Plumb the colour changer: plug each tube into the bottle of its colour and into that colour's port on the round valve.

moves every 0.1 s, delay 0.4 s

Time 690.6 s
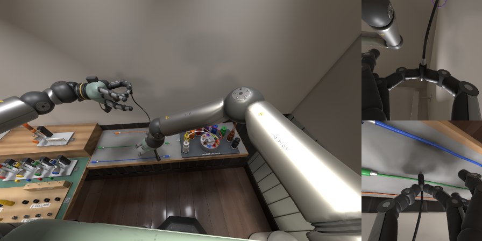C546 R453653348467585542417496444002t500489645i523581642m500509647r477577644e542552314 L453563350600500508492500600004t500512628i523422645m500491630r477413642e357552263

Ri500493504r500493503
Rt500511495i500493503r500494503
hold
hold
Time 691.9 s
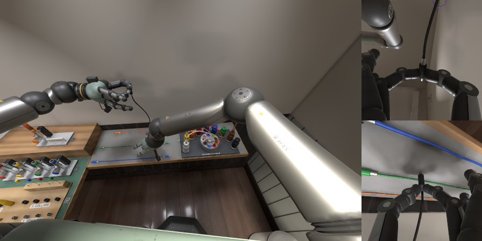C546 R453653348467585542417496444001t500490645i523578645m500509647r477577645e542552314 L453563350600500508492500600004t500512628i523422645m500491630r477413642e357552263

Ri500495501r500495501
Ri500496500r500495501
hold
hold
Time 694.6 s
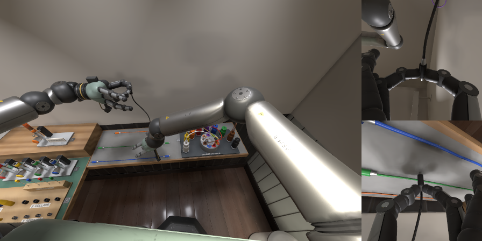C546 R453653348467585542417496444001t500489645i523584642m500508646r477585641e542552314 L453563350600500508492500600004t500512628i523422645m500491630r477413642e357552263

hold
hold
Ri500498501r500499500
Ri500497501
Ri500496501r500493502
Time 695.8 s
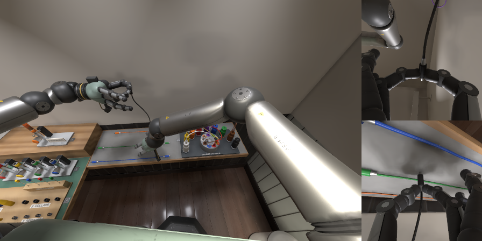C546 R453653348467585542417496444001t500489645i523572646m500508646r477570648e542552314 L453563350600500508492500600004t500512628i523422645m500491630r477413642e357552263

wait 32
Lt500485492m500527474
hold
hold
hold
hold
hold
hold
hold
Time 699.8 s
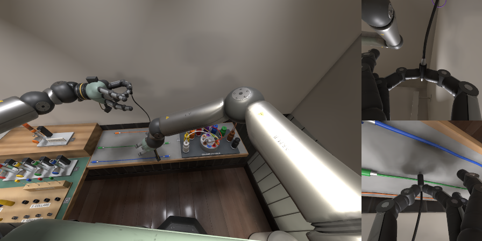C546 R453653348467585542417496444001t500489645i523567647m500508646r477565648e542552314 L453563350600500508492500600004t500512629i523422645m500491630r477413642e357552263

hold
hold
hold
R501500499
R501501499
R501502498
R501503498
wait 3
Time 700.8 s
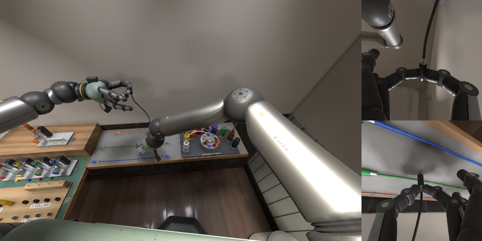C546 R453653348467585542417496444001t500489645i523567647m500508646r477565648e542552314 L453563350600500508492500600004t500512629i523422645m500491630r477413642e357552263

R501501499
R501499499
hold
hold
hold
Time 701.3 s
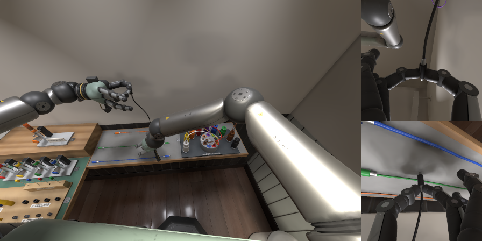C546 R453653349467585542417496444001t500489644i523567647m500508646r477565648e542553314 L453563350600500508492500600004t500512629i523422645m500491630r477413642e357552263

hold
Rt500501500i500529487m500498500r500534484
Rt500505498i500532485m500493497
Rt500509496i500519491m500486494r500521490
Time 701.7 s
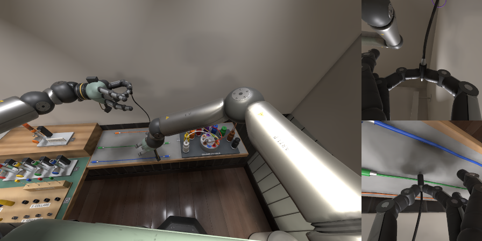C546 R453653348467585542417496444001t500489644i523567647m500508646r477565648e542552314 L453563350600500508492500600004t500512629i523422645m500491630r477413642e357552263

Rt500513494i500498501m500480490r500498501
Rt500515493i500493504m500478488r500493504
Rt500517492i500495503m500475486r500493504
Rt500519491i500496503m500473484r500494503
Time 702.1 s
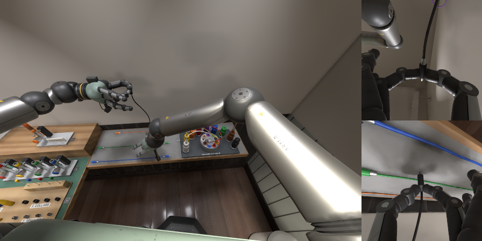C546 R453653348467585542417496444002t500488645i523589639m500509646r477589639e542552314 L453563350600500508492500600004t500512629i523422645m500491630r477413642e357552263

Rt500521489i500496503m500470481r500495503
Ri500495503r500496503
Ri500494503r500496502
Ri500494503r500495503
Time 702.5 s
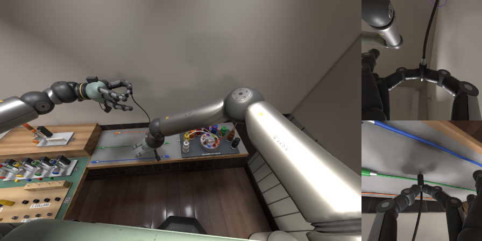C546 R453653348467585542417496444001t500489644i523588639m500507646r477588639e542552314 L453563350600500508492500600004t500512629i523422645m500491630r477413642e357552263

hold
Ri500496502r500497502
hold
hold
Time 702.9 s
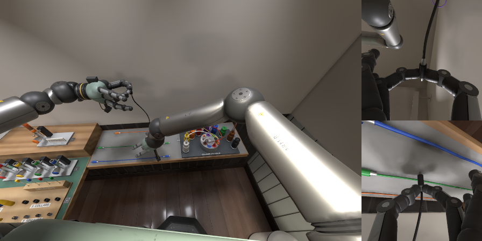C546 R453653348467585542417496444000t500490644i523584642m500507646r477583642e542553314 L453563350600500508492500600004t500512629i523422645m500491630r477413642e357552263

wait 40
Ri500497500
Ri500495501r500494502
Ri500495501
Ri500494502r500494502
Ri500494501r500494502
Ri500495501r500495501
Ri500495501r500495501
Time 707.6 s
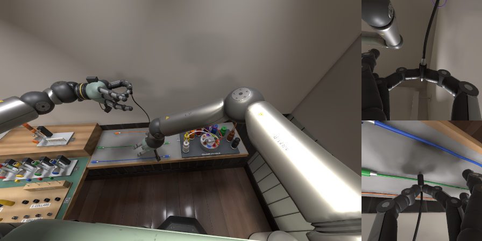C546 R453653348467585542417496444000t500490644i523575645m500507646r477577646e542553314 L453563350600500508492500600004t500512629i523422645m500491630r477413642e357552263

Ri500495500r500496500
hold
hold
hold
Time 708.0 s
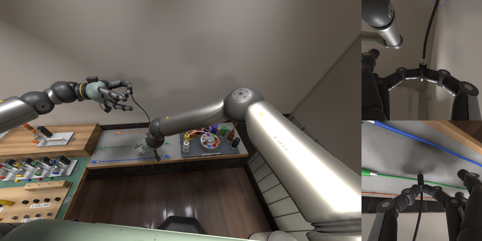C546 R453653348467585542417496444000t500490644i523567647m500507646r477568648e542553314 L453563350600500508492500600004t500512629i523422645m500491630r477413642e357552263

Ri500495500r500499499
Rr500494501
Ri500495500r500494501
Ri500495500r500493501
hold
Rr500496500
Rr500496499
hold
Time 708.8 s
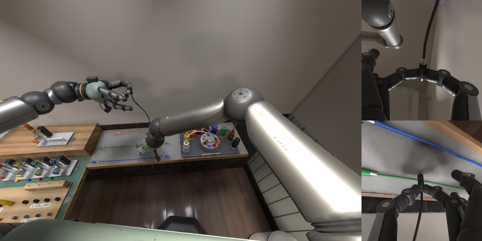C546 R453653348467585542417496444000t500490644i523558647m500507646r477560649e542553314 L453563350600500508492500600004t500512629i523422645m500491630r477413642e357552263

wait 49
R502488499 L501488498
R503475499 L501475498
R505461500 L502462498
R508453499e511471500 L502453498
R513450499500501501500e516465498 L501450498
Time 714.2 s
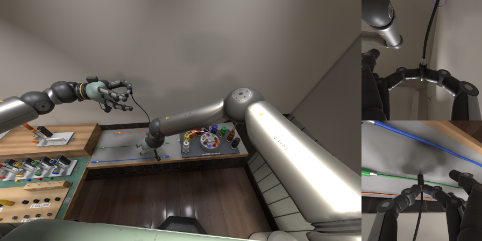C546 R453653348467585542417496444000t500490644i523555647m500507646r477553648e542553314 L453563350600500508492500600004t500512629i523422645m500491630r477413642e357552263

R519451500 L501454498499500501500
R526455500500502500500 L504472498492499502500
R531457501500503499500 L507489498484499504500
R535460501500504500500 L509498498478498506500
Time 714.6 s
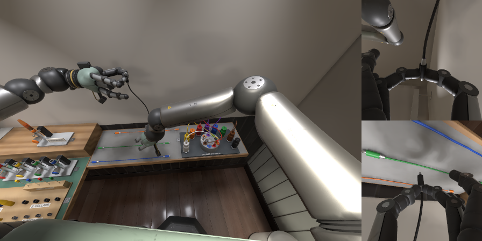C546 R455641348467585542417496444000t500490644i523555647m500507646r477553648e546543314 L453551350600500508492500600004t500512629i523422645m500491630r477413642e357550262

R537462501500504500500 L509498499474497506500
R540467500501504500500e534479490 L511498498470495507500
R544471501501504500500e537479487 L512498498466494509500
R547477501500505500500 L513502498463492510500
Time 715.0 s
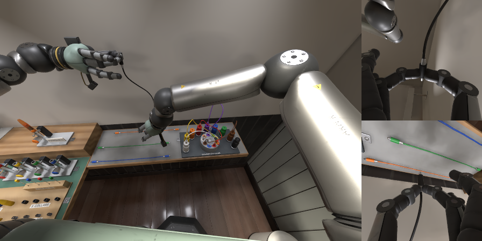C546 R465618349468585543416495447000t500490644i523555647m500507646r477553648e558529313 L454535350600504508491512599004t500512629i523422645m500491630r477413642e358548264

R550485501500505500500 L514506498462489510500e507485514
R551491502501505500500 L515513498461486510500
R552495502501506499500 L515519498460484510500
R552499502500506499500 L515527498460482510500
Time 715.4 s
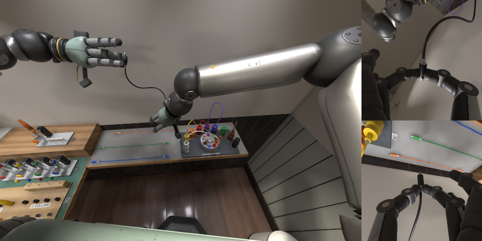C546 R483604350470584546413496452000t500490644i523555647m500507646r477553648e575520308 L458535349598519509482553583004t500512629i523422645m500491630r477413642e359544268

R551500502500506500500e539505480 L515534499460479510500
R552500501500506500500e539505477 L516537499461477509500
R553499501501506500500e538507475 L517539498462475508500
R552499501501505500500e536509474 L517540498465474506500
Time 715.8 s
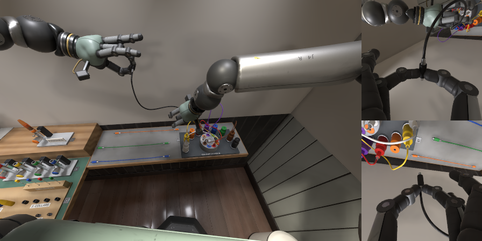C546 R505599351475584549409496459000t500490644i523555647m500507646r477553648e593518301 L464542349591539510460585534004t500512629i523422645m500491630r477413642e362539273

R552501502501505500500e533511473 L516543498466472505500
R547509503500505500500 L516545498468472505500
R539517503500505500500 L515546499471473504500e512504518
R527527504 L515545499473474504500e511503518
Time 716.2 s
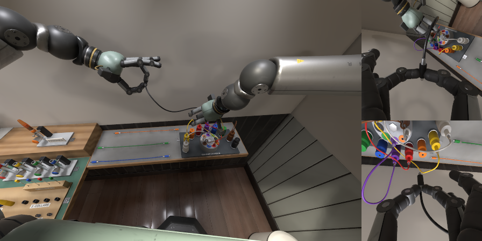C546 R527599352479583551406496467000t500490644i523555647m500507646r477553648e610521291 L470558349581557511449579468004t500512629i523422645m500491630r477413642e365537280

R513534504 L514540499476475503500
R505537503501501500500 L513539498479477501500
R502536503501501500500 L512538498482479498500
R500531501 L511536498486483495500
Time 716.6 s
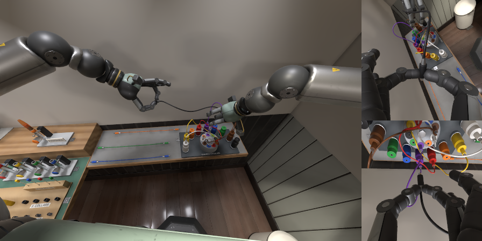C546 R547603354482583553403496474000t500490644i523555647m500507646r477553648e623527280 L476578349572568511468547418004t500512629i523422645m500491630r477413642e369539288

R499525499e497512507 L510532498490487494500
R499521499e497509506 L509529498495493494500
R499519499e497510506 L508525499500498493500
R499517499e498508504 L507521499502500493500
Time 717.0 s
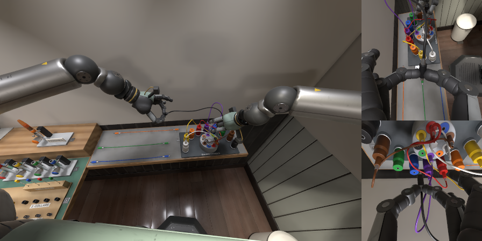C546 R551617356483583554403496476000t500490644i523555647m500507646r477553648e625536281 L482594349567574512496519402004t500512629i523422645m500491630r477413642e373543294

R499515498e497508505 L505518499501500494500
R500509499 L503510499501500496500
L501502499501500498500
hold
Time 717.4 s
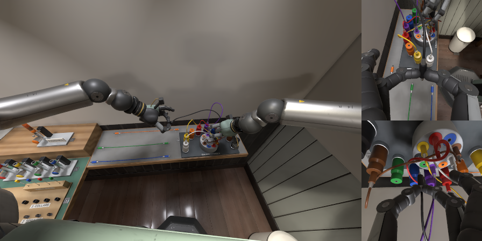C546 R551629356484583554403497476000t500490644i523555647m500507646r477553648e624541284 L487610348572568513513506401004t500512629i523422645m500491630r477413642e373552294

hold
hold
hold
R499499499
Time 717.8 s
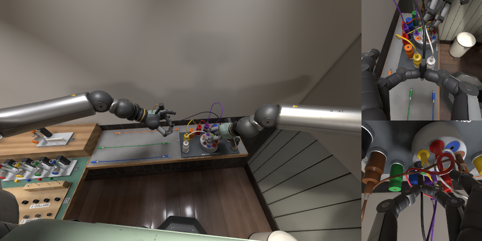C546 R551634356484583554403497476000t500490644i523555647m500507646r477553648e624543284 L488615348576563514513507401004t500512629i523422645m500491630r477413642e372555293

L499499499
hold
hold
R500499499
hold
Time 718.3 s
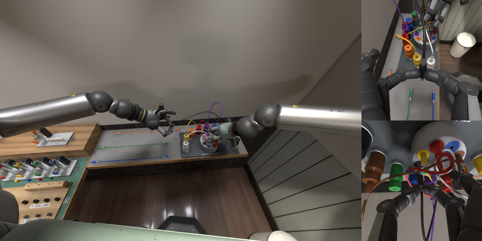C546 R551634356483583554403496476000t500490644i523555647m500507646r477553648e624543284 L488615348576563514513507401004t500512629i523422645m500491630r477413642e372556293

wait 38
Lt500485491m500527475
hold
hold
hold
hold
hold
hold
hold
hold
hold
hold
hold
hold
hold
hold
hold
hold
Rt500501501i500503500m500498499r500497499
Rt500502502m500497499
Rm500495499r500497499
Rt500506500m500493497
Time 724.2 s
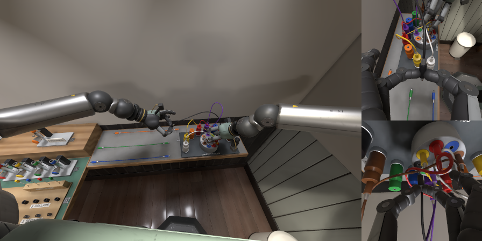C546 R551634356483583554403496476000t500490644i523555647m500507646r477553648e624543285 L488615348576563514513507401004t500512629i523422645m500491630r477413642e372555293

Rt500507498m500490496
Rt500509496m500488495
hold
hold
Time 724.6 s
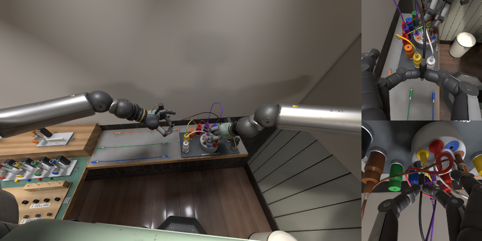C546 R551634356483583554403496476003t500488647i523557647m500509647r477550647e624543285 L488615348576563514513507401004t500512629i523422645m500491630r477413642e372555293

Rt500501497m500496498
Rt500502496m500493497
Rt500502496m500491496
Rt500505495m500490495
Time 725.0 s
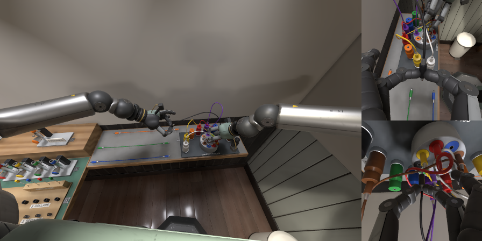C546 R551634356483583554403496476001t500490647i523557647m500509647r477550647e624543285 L488615348576563514513507401004t500512629i523422645m500491630r477413642e372555293

Rt500507496m500489495
Rt500510497m500489495
hold
hold
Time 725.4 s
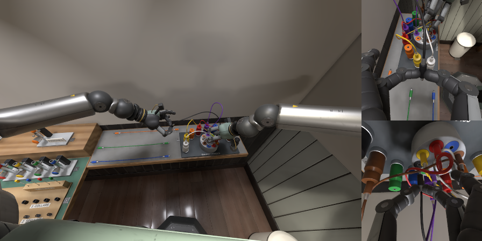C546 R551634356483583554403496476002t500488644i523557647m500508646r477550647e624543285 L488615348576563514513507401004t500512629i523422645m500491630r477413642e372555293

hold
hold
R500503500496500499500
R500508501493500499500
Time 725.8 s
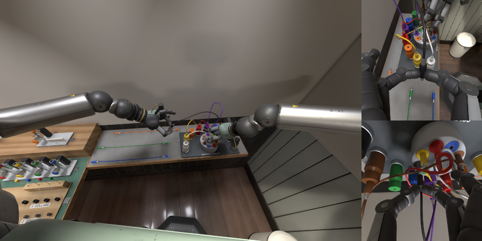C546 R551634356483583554403496476001t500489644i523557647m500508646r477550647e624543285 L488615348576563514513507401004t500512629i523422645m500491630r477413642e372555293

R499509501495500499500 L500500499
R500508499
R500506498
R500504498500500500500
R500503499
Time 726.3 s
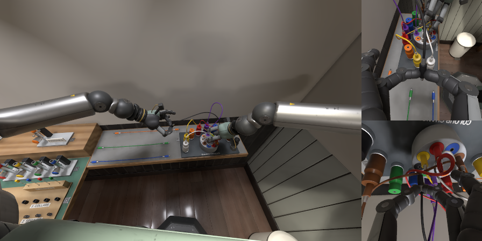C546 R551636357484586549403496476001t500489644i523557647m500508646r477550647e622543287 L488615348576563514513507401004t500512629i523422645m500491630r477413642e372555293

R500503499t500503501m500497499
R500504499t500504501m500496499
R500504499t500505501m500494498
R500504498t500507500m500491497
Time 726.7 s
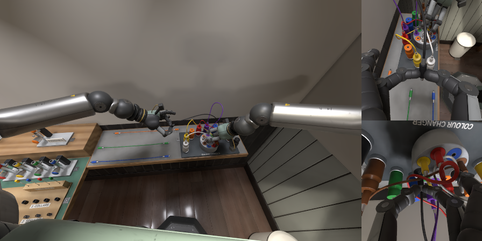C546 R551638357484586548403496476001t500489644i523557647m500508646r477550647e621544288 L488615348576563514513507401004t500512629i523422645m500491630r477413642e372556293

Rt500507499m500489496
Rt500508497
hold
hold
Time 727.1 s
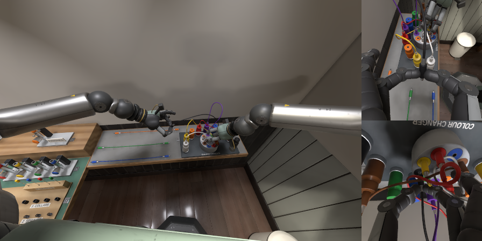C546 R551639357484586548403496476002t500489646i523557647m500509647r477550647e621544288 L488615349576563514513507401004t500512629i523422645m500491630r477413642e372556293

hold
hold
hold
hold
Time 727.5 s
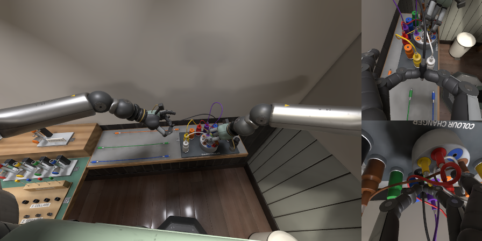C546 R551639357484586548403496476001t500491646i523557647m500510647r477550647e621544288 L488615349576563514513507401004t500512629i523422645m500491630r477413642e372556293

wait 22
R501505497
R501506496
R501508495
Rt500499498m500494497
R502507496t500498497m500491496
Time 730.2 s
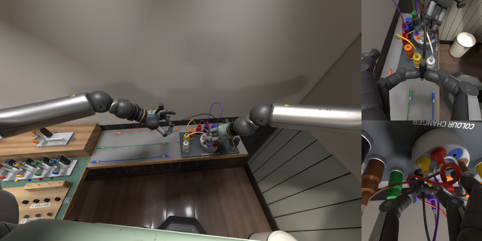C546 R551639357484586548403496476001t500491646i523557647m500510647r477550647e621544288 L488615349576563514513507401004t500512629i523422645m500491630r477413642e372556293

Rt500498496m500489495
R501506497t500500497m500488495
Rt500504498
Rt500508500
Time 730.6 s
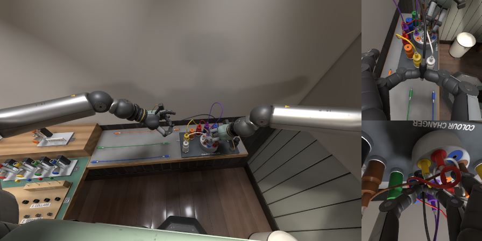C546 R551640357484586549403496476002t500491646i523557647m500510647r477550647e622545288 L488615349576563514513507401004t500512629i523422645m500491630r477413642e372556293

hold
hold
Rm500499501
hold
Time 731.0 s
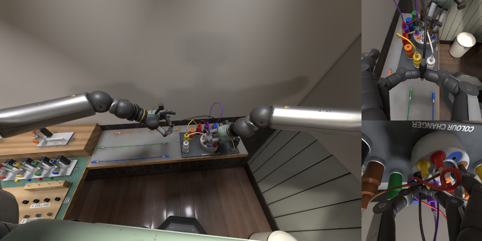C546 R551640356484586548403496476002t500486643i523558647m500506645r477550647e622545288 L488615349576563514513507401004t500512629i523422645m500491630r477413642e373556293

Rm500496499
Rm500493498
Rm500490496
Rm500488495
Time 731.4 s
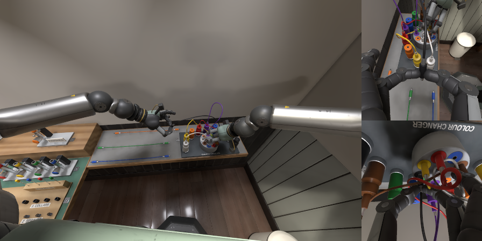C546 R551640357484586548403496476002t500488645i523558647m500508646r477550647e622545288 L488615349576563514513507401004t500512629i523422645m500491630r477413642e372556293

hold
hold
hold
R501507498
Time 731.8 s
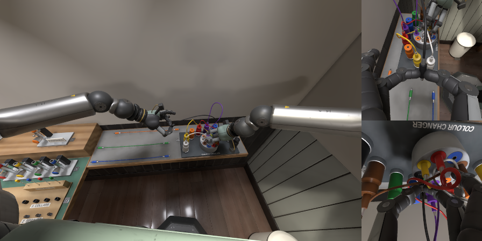C546 R551640357484586548403496476002t500490645i523558647m500509647r477550647e622545288 L488615349576563514513507401004t500512629i523422645m500491630r477413642e372556293

R501509498
R501510497
R501512497m500496499
Rm500494498
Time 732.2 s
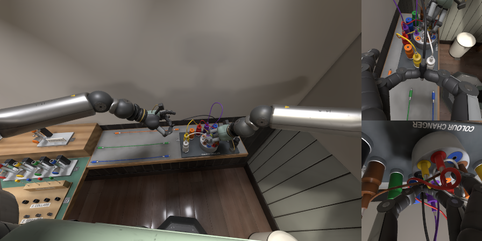C546 R551640357484586548403496476002t500490645i523558647m500509646r477550647e622545288 L488615349576563514513507401004t500512629i523422645m500491630r477413642e372556294

Rm500491497
hold
Rm500490496
Rm500489496
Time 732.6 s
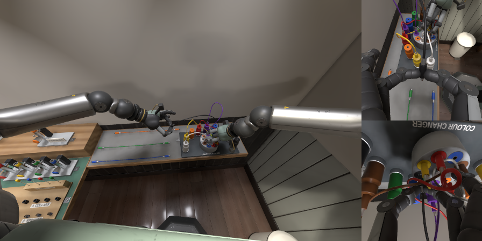C546 R551640357484586549403496476002t500490645i523558647m500510646r477550647e622546288 L488615349576563515513507401004t500512629i523422645m500491630r477413642e373556294

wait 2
R502512497
R503514497
R503516496
R503518496
R502515497
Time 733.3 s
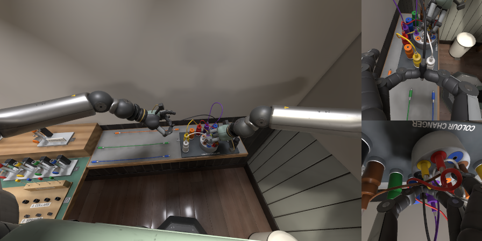C546 R551640357484586549403496476002t500490644i523558647m500510646r477550647e622546288 L488615349576563514513507401004t500512629i523422645m500491630r477413642e373556294

R502515497
hold
hold
hold
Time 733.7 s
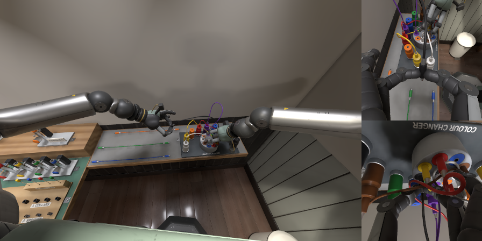C546 R551641357484586549403495476002t500490645i523559647m500509646r477550647e622547288 L488615349576563515513507401004t500512629i523422645m500491630r477413642e373556294

hold
R502510497
R501505498
R501503498
R500501498
R500500498m500496499
Rm500494498
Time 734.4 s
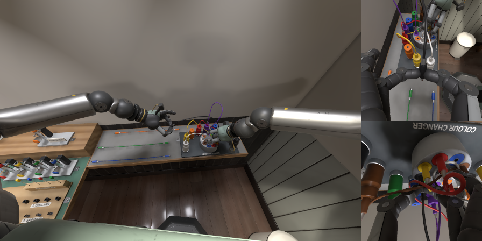C546 R551641357483586549403495476002t500490644i523559646m500509646r477550647e622547288 L488615349576563515513507401004t500512629i523422645m500491630r477413642e373556294

Rm500491497
Rm500489496
Rm500489495
Rt500500499m500496497
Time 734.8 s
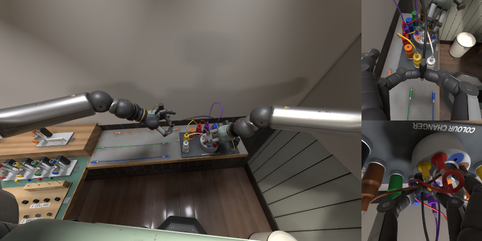C546 R551641356484586548403495476002t500489645i523559647m500509646r477550647e622546287 L488615349576563514513507401004t500512629i523422645m500491630r477413642e372556293

R501501499t500492498m500506499
Rt500493497
Rt500493497m500506499
Rt500488500i500499500m500508500
Rt500491502m500509501
Rt500494503m500508502
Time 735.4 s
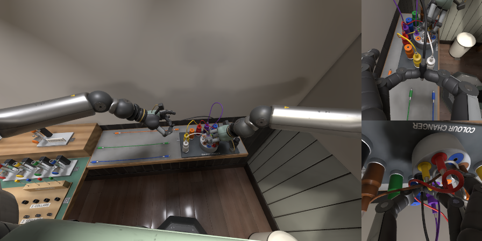C546 R551641356484586548403495476005t500487645i523559647m500510646r477550647e622546287 L488615348576563514513507401004t500512629i523422645m500491630r477413642e372556293

Rt500498502
Rt500500501
hold
hold
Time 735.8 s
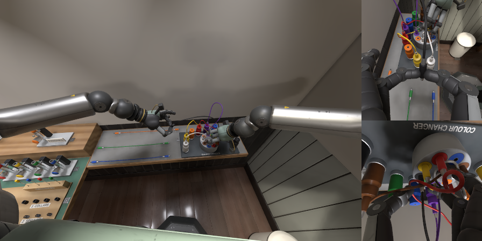C546 R551641356484586548403495476025t500476644i523559647m500518645r477550647e622546287 L488615348576563514513507401004t500512629i523422645m500491630r477413642e372556293

R501490494e500492499
R503478489e504487494
R505466483500500500500e510482485
R508458477500500501500e514480478
R509454473500501501500
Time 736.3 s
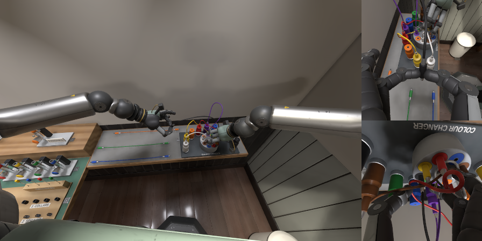C546 R551641356484586548403495476027t500475645i523559646m500520646r477550647e622546287 L488615348576563514513507401004t500512629i523422645m500491630r477413642e372556293

R509453472499501502500
R508454473499501502500
R505454474499502503500
R492457476498504506500e505482482
